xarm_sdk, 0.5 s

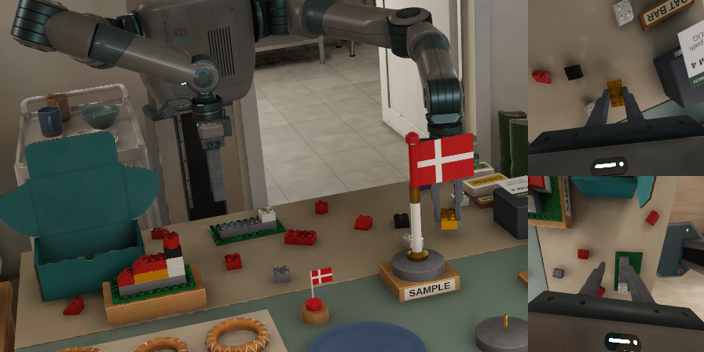R 557 -136 128, 1 0 -100, -98 22 -1, 50. L 789 289 48, 0 0 -100, 47 88 0, 30. Base. Camera 2251 -619 832, -88 31 -36, 37 92 -10
right.set_servo_cartesian([557.3, -135.6, 128.2, -179.5, -0.1, -102.8])
right.set_gripper_position(335)
left.set_servo_cartesian([788.6, 288.9, 47.6, 179.8, 0.1, 152.1])
left.set_gripper_position(202)
base.move(0.0, 0.0, 0.0)

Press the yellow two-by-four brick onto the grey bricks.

right.set_servo_cartesian([595.9, -276.5, 123.7, -179.5, -0.4, -110.0])
left.set_servo_cartesian([714.3, 181.2, 81.1, 179.9, 0.2, 130.7])
left.set_gripper_position(0)
